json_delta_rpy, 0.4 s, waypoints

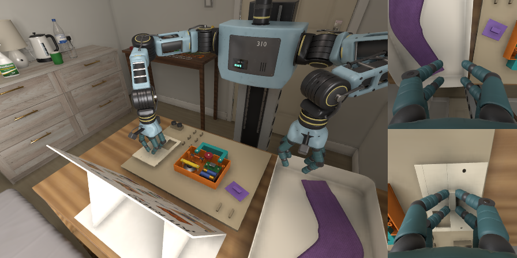R 507 -229 41, 0 0 -100, -4 -100 0, 9, tips 18 -13 130, 19 12 131, -19 13 130, -19 -12 131. L 442 263 155, -3 0 -100, 0 -100 0, 32, tips 19 24 131, 19 -24 131, -19 -24 131, -19 24 131. Base. Camera 914 242 563, -67 -45 -59, -53 85 -4

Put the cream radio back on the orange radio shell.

{"right": {"position": {"x": -5.9, "y": 45.5, "z": 39.9}, "rotation": {"roll": 0.0, "pitch": 0.0, "yaw": -19.0}, "grip": 0.00, "thumb": {"thumb_x": 0.0, "thumb_y": 10.1, "thumb_z": -4.2}, "index": {"index_x": 0.0, "index_y": -17.5, "index_z": -8.3}, "middle": {"middle_x": 0.0, "middle_y": -17.9, "middle_z": -8.2}, "ring": {"ring_x": 0.0, "ring_y": 18.5, "ring_z": -8.5}}, "left": {"position": {"x": -0.3, "y": 0.7, "z": -0.1}, "rotation": {"roll": -0.3, "pitch": -0.5, "yaw": 0.0}, "thumb": {"thumb_x": 0.0, "thumb_y": 0.3, "thumb_z": 0.2}, "index": {"index_x": 0.0, "index_y": -1.5, "index_z": 0.5}, "middle": {"middle_x": 0.0, "middle_y": 0.0, "middle_z": 0.2}, "ring": {"ring_x": 0.0, "ring_y": 0.2, "ring_z": 0.2}}, "base": {"forward": 0.4, "left": -0.1, "turn_left": 0.0}}
